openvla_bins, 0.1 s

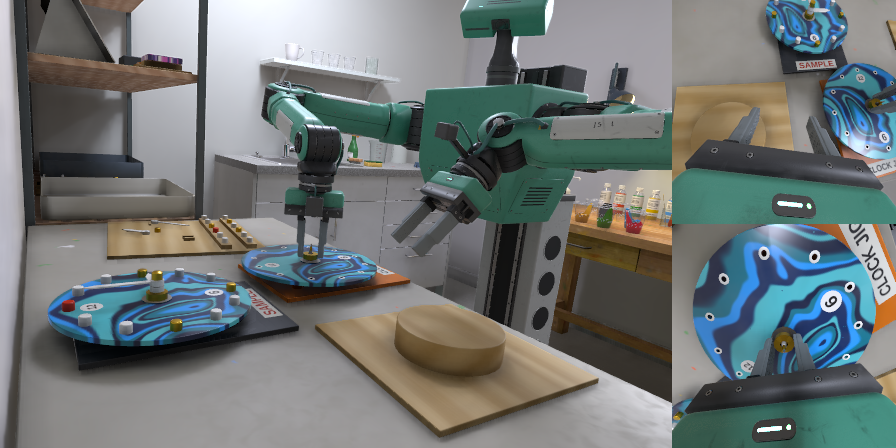R -50 53 917, -8 98 20, 100 7 7, 28. L 113 24 705, -70 71 -4, -26 -21 94, 70. Base. Camera 292, 8 -98 -19

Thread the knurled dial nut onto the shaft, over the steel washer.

128 128 128 125 170 135 44 128 128 128 128 128 128 162 128 128 128
